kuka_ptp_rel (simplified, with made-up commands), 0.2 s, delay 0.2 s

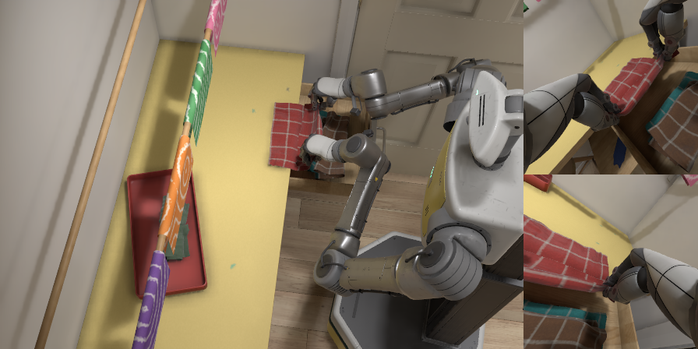R joints -12 46 -20 132 1 -66 53, 469 -371 791, 18 -3 -98, 97 -15 18, 0, tips 17 44 135, 25 58 137, 7 57 136, -11 51 131. L joints 35 1 -80 104 -12 -95 76, 444 -185 793, 17 -5 -98, -95 25 -18, 0, tips 17 -40 135, 29 -52 135, 6 -57 137, -12 -52 131. Torso joints 701. Base. Camera 349 768 2441, 12 -46 -88, -97 -26 0

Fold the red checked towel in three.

R: PTP_REL {A1 5.86, A2 2.33, A3 -0.34, A4 -1.91, A5 11.67, A6 -6.18, A7 -1.14}
L: PTP_REL {A1 3.33, A2 -0.25, A3 3.57, A4 -1.42, A5 10.81, A6 -2.20, A7 -0.08}
L: SET_thumb({thumb_x 0.0, thumb_y 0.0, thumb_z 1.0})
